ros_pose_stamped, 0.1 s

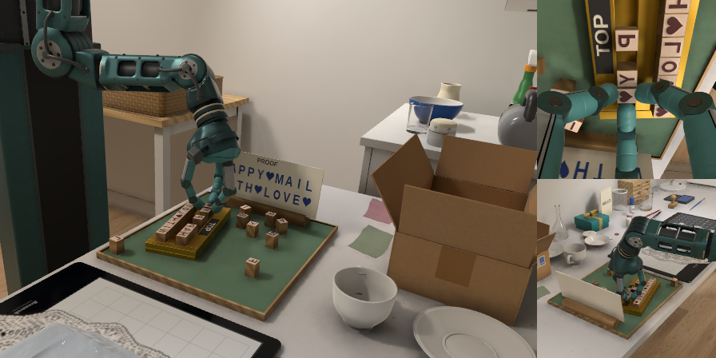R 336 101 48, -2 -3 -100, -100 5 1, 12, tips 0 -17 152, 15 9 152, -7 4 148. Base. Camera 923 -443 399, -60 72 -35, 75 65 8
pose: {position: {x: 0.3356, y: 0.1009, z: 0.0477}, orientation: {x: 0.689, y: -0.725, z: 0.005, w: 0.015}}
gripper: {position: 0.0122}
thumb: {thumb_x: 0.0000, thumb_y: -0.0172, thumb_z: 0.1521}
index: {index_x: 0.0151, index_y: 0.0087, index_z: 0.1523}
middle: {middle_x: -0.0074, middle_y: 0.0043, middle_z: 0.1482}
base: {forward: 0.0000, left: 0.0000, turn_left: 0.000}

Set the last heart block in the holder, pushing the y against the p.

pose: {position: {x: 0.3424, y: 0.0876, z: 0.0477}, orientation: {x: 0.690, y: -0.724, z: 0.006, w: 0.003}}
gripper: {position: 0.0001}
thumb: {thumb_x: 0.0000, thumb_y: -0.0108, thumb_z: 0.1494}
index: {index_x: 0.0071, index_y: 0.0043, index_z: 0.1480}
middle: {middle_x: -0.0068, middle_y: 0.0042, middle_z: 0.1480}
base: {forward: -0.0002, left: 0.0000, turn_left: 0.000}
